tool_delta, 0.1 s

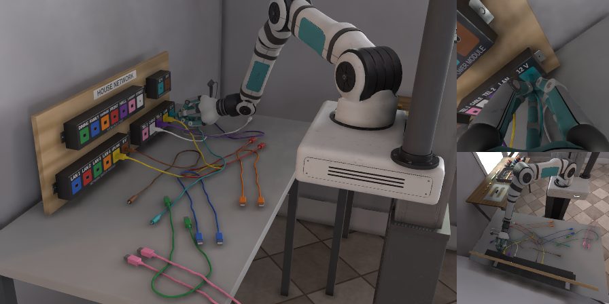R -148 641 1718, -90 31 32, 29 95 -10, 1, tips 0 -6 144, 8 -1 146, 6 8 147, -6 8 146, -7 -2 146. Base. Camera 707, 1 41 91, 100 -3 0

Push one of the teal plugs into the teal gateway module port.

R500493515500500500543t500528476i459512455m473464454r525465456l539512457 B500500500
